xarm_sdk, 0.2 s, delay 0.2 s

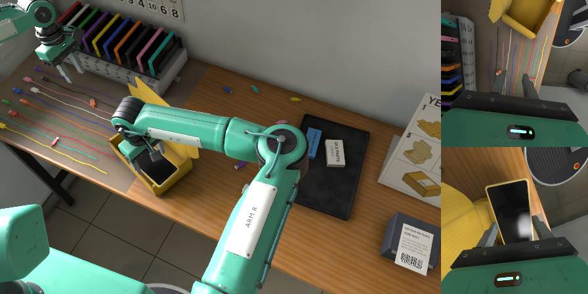R 494 80 132, 0 -1 -100, -92 40 0, 77. L 635 363 242, -8 -15 -99, -99 15 6, 35. Base. Camera 94 -314 1044, 47 20 -86, 34 -94 -4
right.set_servo_cartesian([493.9, 79.6, 132.1, -179.9, -0.8, -113.5])
right.set_gripper_position(599)
left.set_servo_cartesian([635.1, 363.4, 241.5, 176.5, -9.1, -97.9])
left.set_gripper_position(274)
base.move(0.0, 0.0, 0.0)

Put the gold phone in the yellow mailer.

right.set_servo_cartesian([524.2, 138.8, 118.3, -179.6, -0.5, -116.1])
right.set_gripper_position(514)
left.set_servo_cartesian([635.1, 363.3, 240.9, 176.5, -9.1, -97.9])
base.move(0.0, -0.1, 0.0)
